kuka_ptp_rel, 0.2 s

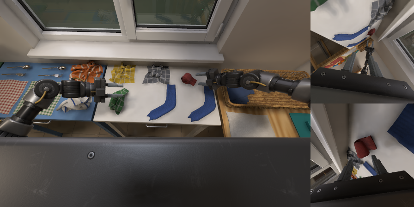R joints 59 52 -97 87 -11 1 -15, 594 -276 892, 50 56 -66, -55 -39 -74, 55. L joints 15 45 -23 109 -57 9 -13, 449 177 990, 21 -89 -41, 69 -16 70, 38. Torso joints 864. Base. Head 0 64. Camera 112 0 1538, 44 0 -90, 0 -100 0

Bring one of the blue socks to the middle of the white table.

R: PTP_REL {A1 -0.72, A2 0.93, A3 1.60, A4 2.08, A5 -1.20, A6 -3.81, A7 6.73}
